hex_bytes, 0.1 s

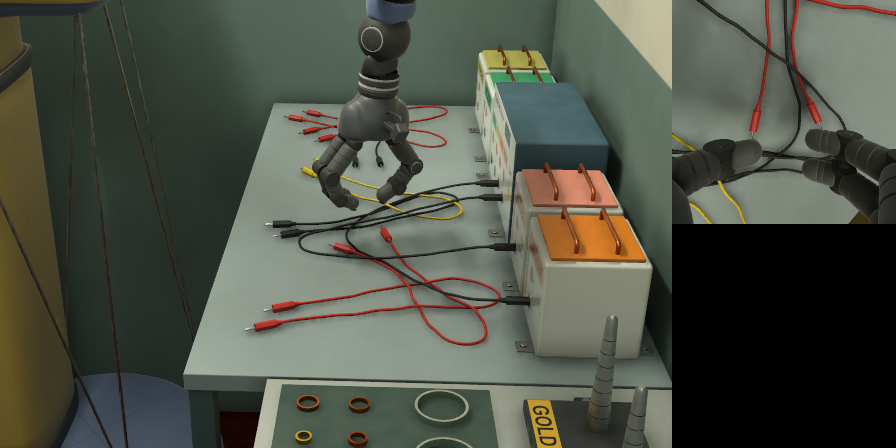R 44 615 1382, -9 100 0, -91 -8 -41, 38, tips 0 -32 159, 15 29 160, -15 29 160. Base. Camera 682, 0 43 90, 100 0 0

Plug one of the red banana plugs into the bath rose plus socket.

7BC7AA8288487E6853CF48008258038008317FD8008317FD800800800
